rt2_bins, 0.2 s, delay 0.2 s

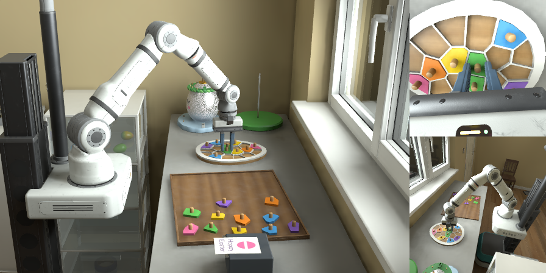R 529 327 35, 0 0 -100, -99 -14 0, 24. Camera 407 -1610 809, 2 94 -35, 100 -2 0

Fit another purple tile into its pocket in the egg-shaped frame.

0 128 126 138 128 128 127 198
